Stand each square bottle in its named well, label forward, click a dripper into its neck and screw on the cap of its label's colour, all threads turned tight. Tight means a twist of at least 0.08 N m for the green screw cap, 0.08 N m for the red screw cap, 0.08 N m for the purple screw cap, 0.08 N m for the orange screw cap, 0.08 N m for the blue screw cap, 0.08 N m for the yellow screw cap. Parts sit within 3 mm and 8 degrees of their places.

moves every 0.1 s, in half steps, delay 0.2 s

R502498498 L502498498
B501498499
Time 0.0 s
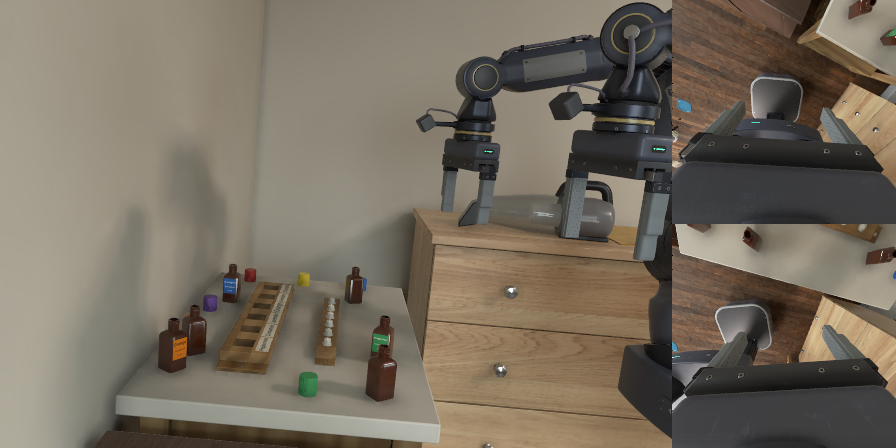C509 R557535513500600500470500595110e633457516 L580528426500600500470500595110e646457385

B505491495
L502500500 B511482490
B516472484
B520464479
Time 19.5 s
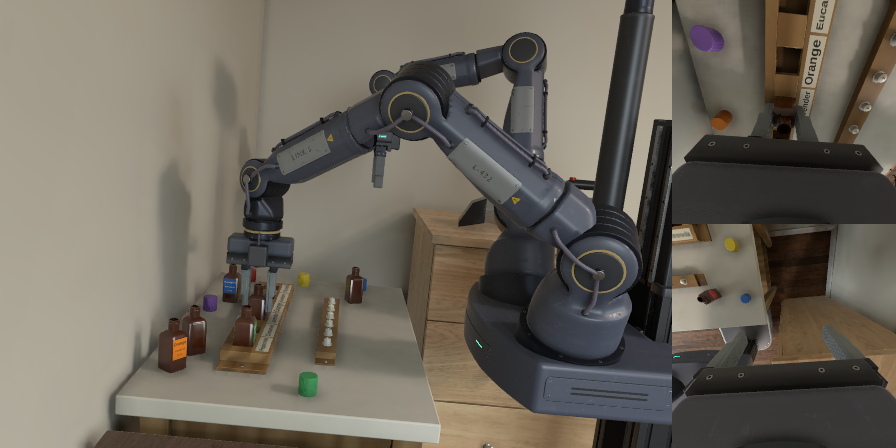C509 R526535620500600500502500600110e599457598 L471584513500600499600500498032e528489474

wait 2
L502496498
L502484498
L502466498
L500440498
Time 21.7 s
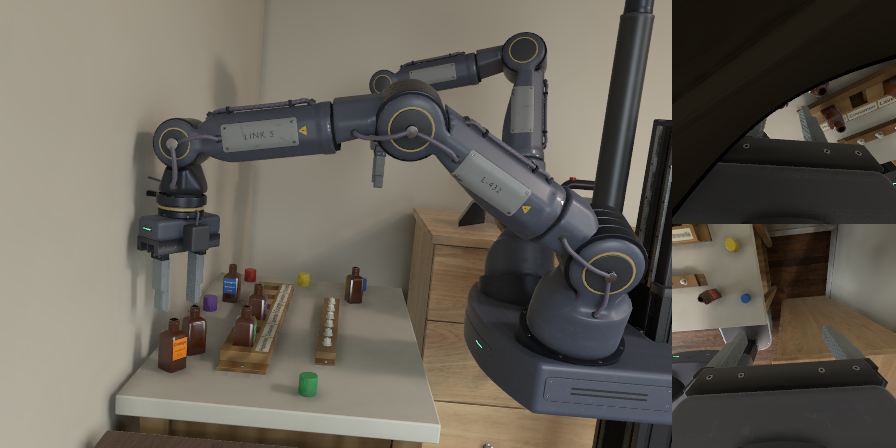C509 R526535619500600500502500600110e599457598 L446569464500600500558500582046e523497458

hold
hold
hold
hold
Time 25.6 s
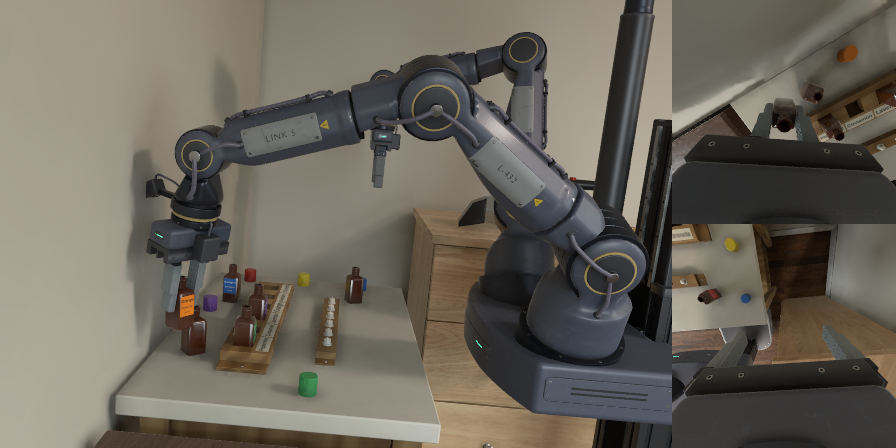C509 R526535619500600500502500600110e599457598 L448565472485598509556500583030e533483456

L553478630500460498500
L551492630500458498500
L551500630500458500500
L551506626502462500500
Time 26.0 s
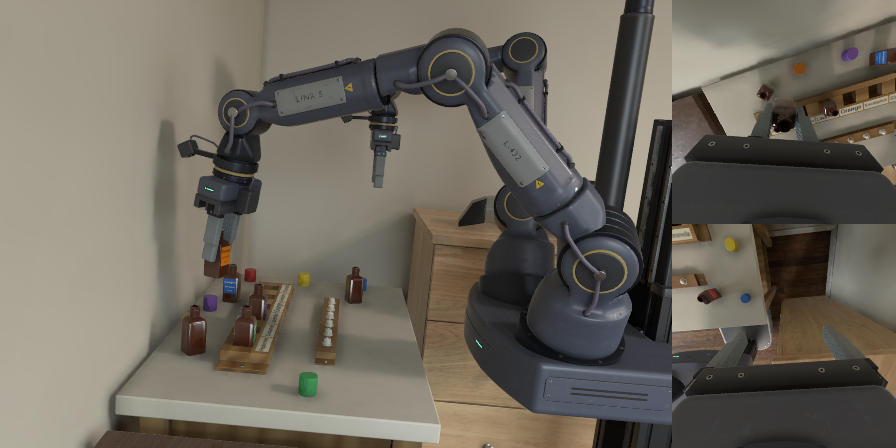C509 R526535620500600500502500600110e599457598 L458556497484599505533500594030e539475471

L550528616502468500500
L541554599500474500500
L527582566500484500500
L517596539502492500500
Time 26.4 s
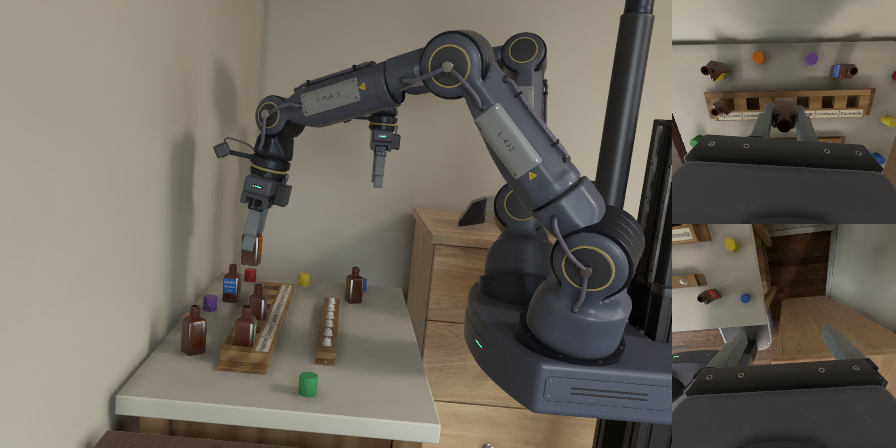C509 R526535620500600500502500600110e599457598 L468560522483599501508500600030e542476487

L509578513
L504548502
L502518496
L502506496
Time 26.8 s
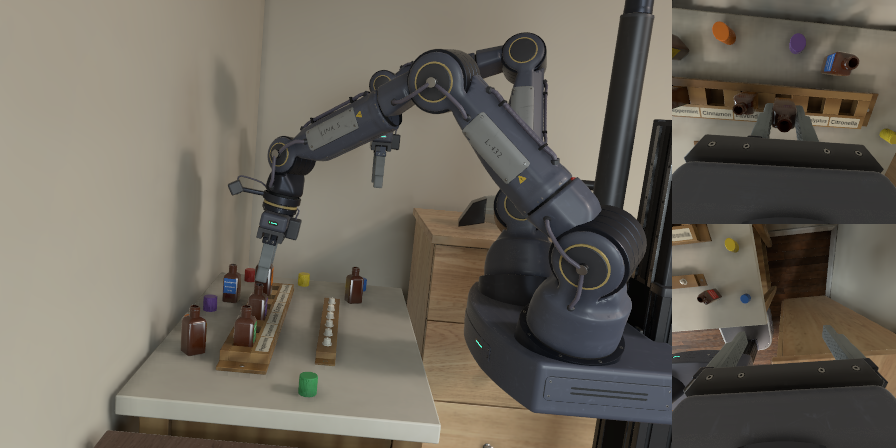C509 R526535620500600500502500600110e599457598 L471577530483599501503500600030e539481492

hold
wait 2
L502500498
L502504498
L502506498500498500500
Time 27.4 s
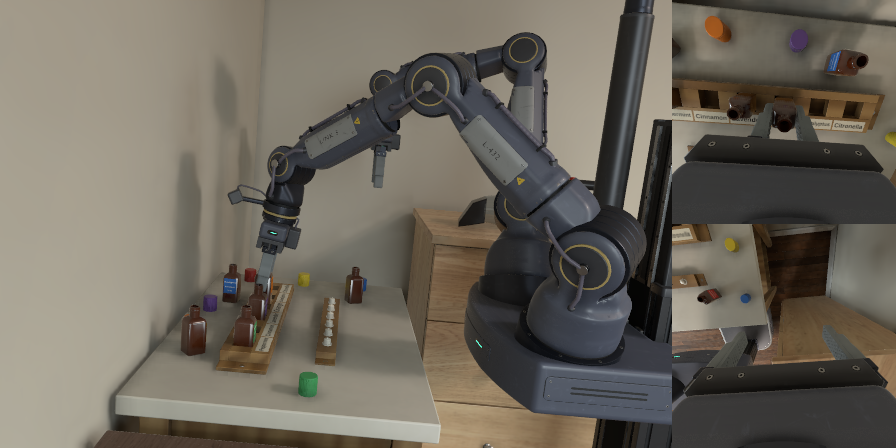C509 R526535620500600500502500600110e599457598 L471578529483599501503500600030e538481492

L500508498
L500508498
L502510498
L502510498
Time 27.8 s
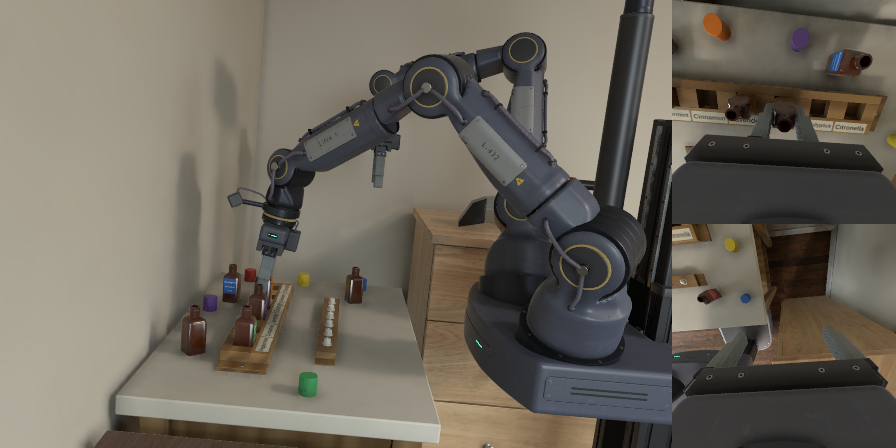C509 R526535620500600500502500600110e599457598 L470580529483599501502500600030e538482493

L502510498
L502510498
L502510498
L502510498
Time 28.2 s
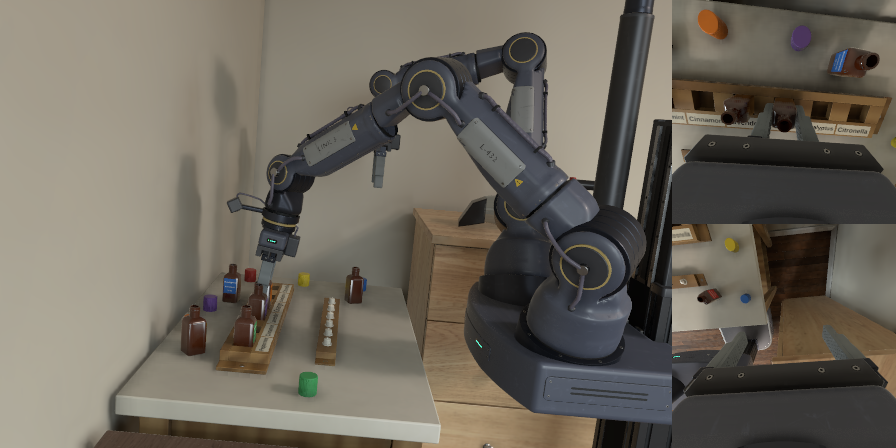C509 R526535620500600500502500600110e599457598 L470583529483599501502500600030e537483494

hold
hold
hold
L502500498500500500512
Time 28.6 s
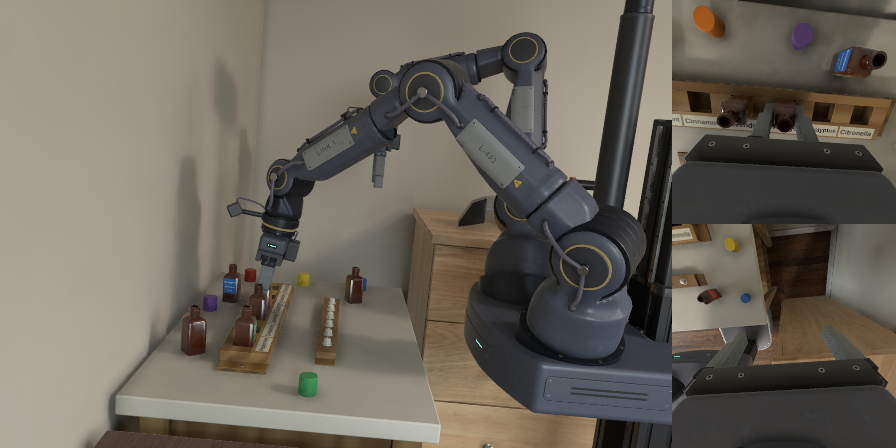C509 R526535620500600500502500600110e599457598 L471584529483599501502500600030e537484494

L502500498500500500516
hold
hold
hold
L502494498
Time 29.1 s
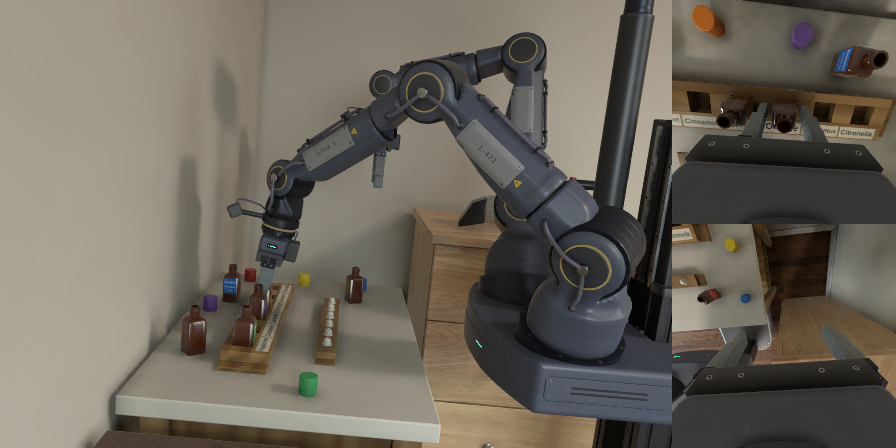C509 R526535620500600500502500600110e599457598 L471585529483599500502500600046e537484494

L502482498
L502466500
L502440500
L500422496
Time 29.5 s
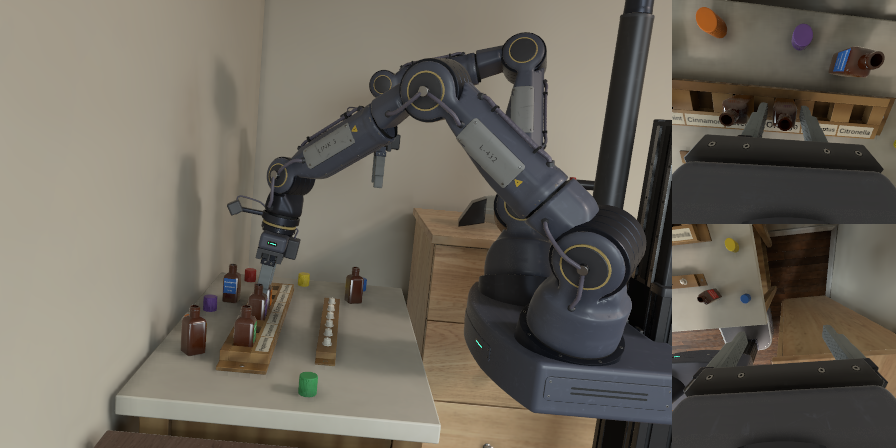C509 R526535620500600500502500600110e599457598 L471581529483599500502500600046e538483493

L495436484500496500500
L490466469500488498500
L478488442500478494500
L468496418501468492500
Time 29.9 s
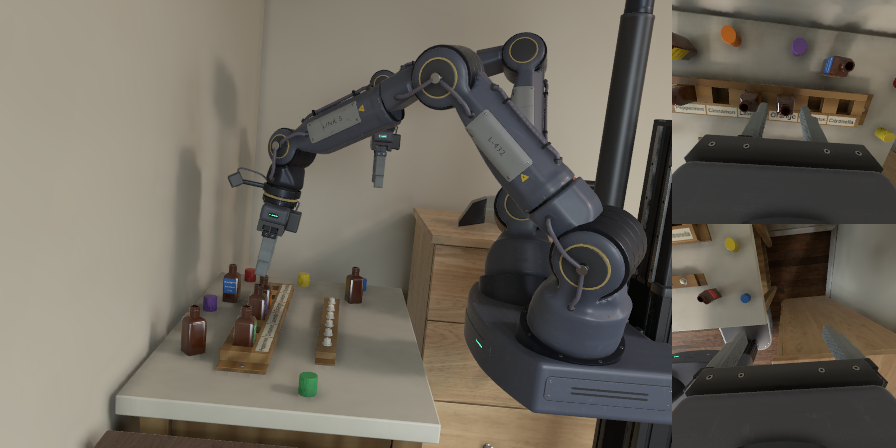C509 R526535620500600500502500600110e599457598 L470570527483599500498500600046e540478490

L459500395501458488500
L454498384503452488500
L452498380505450488500
L452500380505450488500
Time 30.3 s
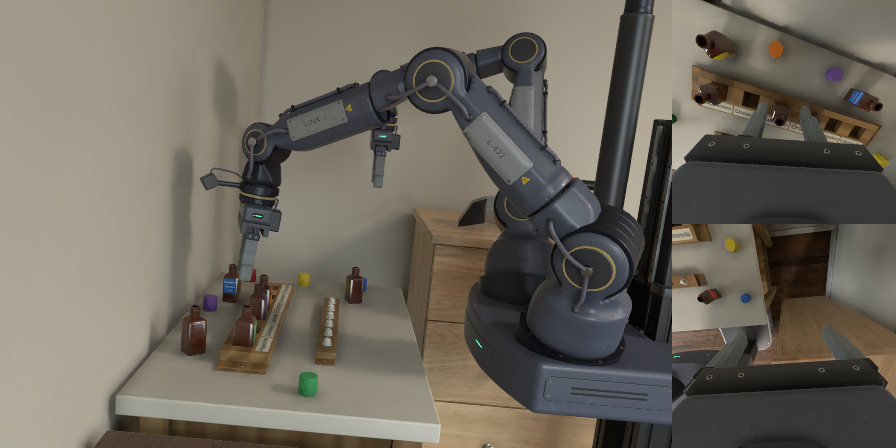C509 R526535620500600500502500600110e599457598 L461569507491600497471500596046e535482483

L457500395505456490500
L464500411505462492500
L476500440502476496500
L487502463500486498500
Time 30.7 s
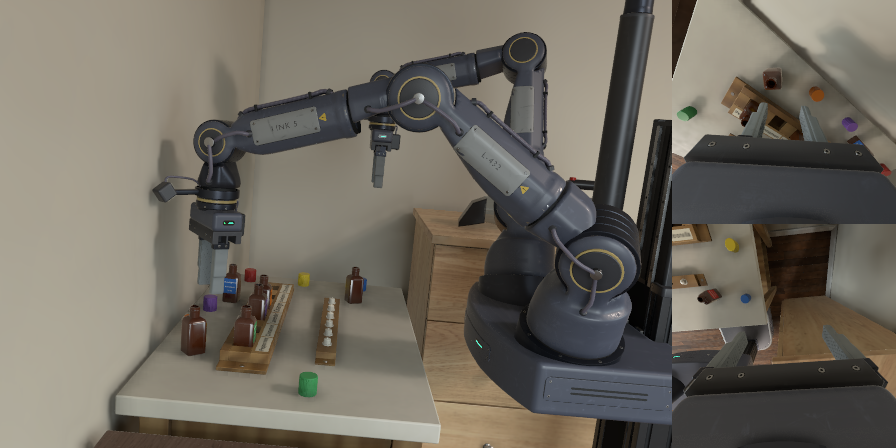C509 R526535619500600500502500600110e599457598 L452569486499600500443500582046e528489474

L495510486500494500500
L500518494
L502514498
L502504500
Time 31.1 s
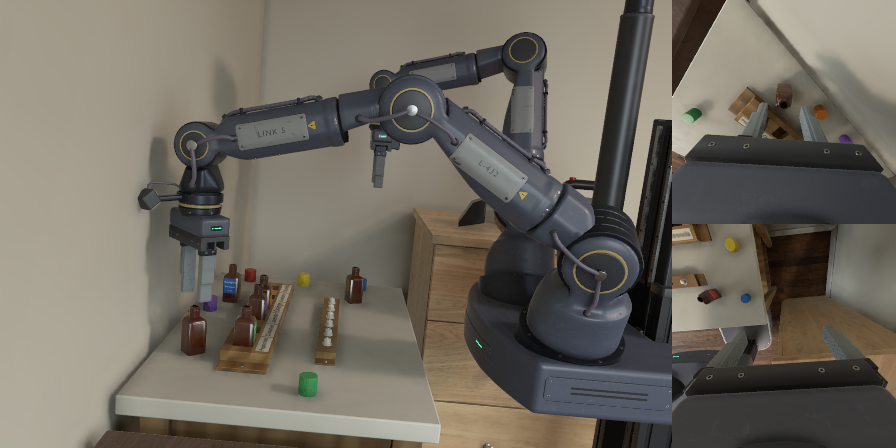C509 R526535620500600500502500600110e599457598 L450571481500600500437500578046e526492472

hold
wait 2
L502514498
L502532498
L502550498
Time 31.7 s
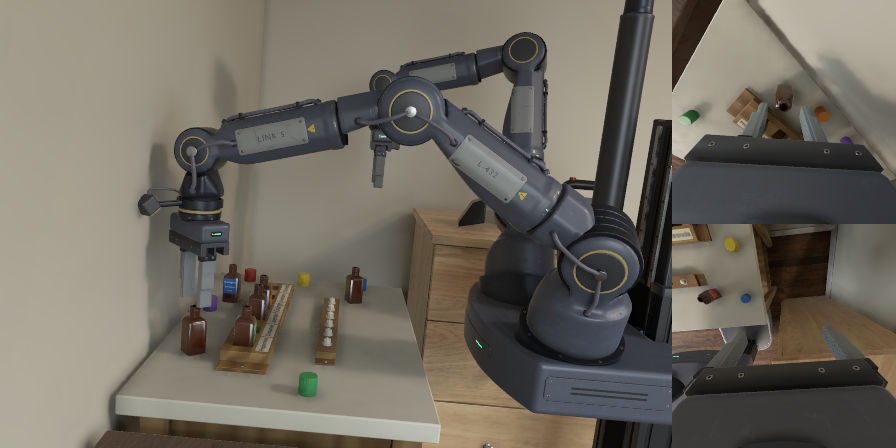C509 R526535620500600500502500600110e599457598 L450572481500600500437500578046e525493473

L502556498
L502550498
L502532498
L502516500
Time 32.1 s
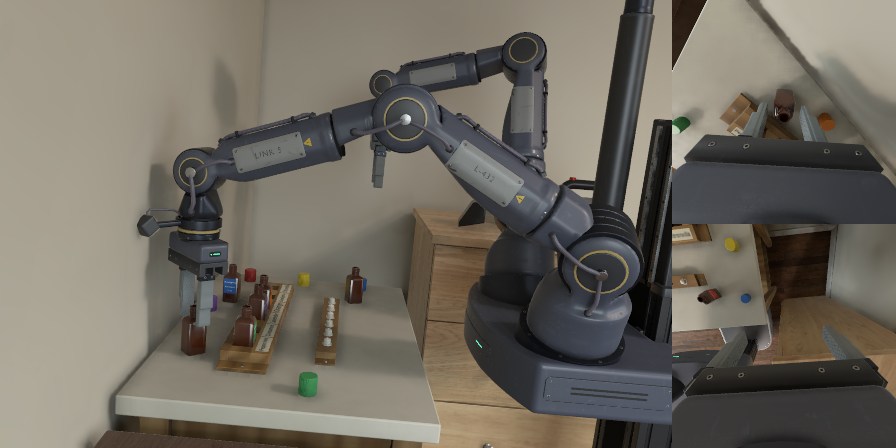C509 R526535620500600500502500600110e599457598 L450583481500600500437500578046e523497473

hold
hold
L502498498502500500474
hold
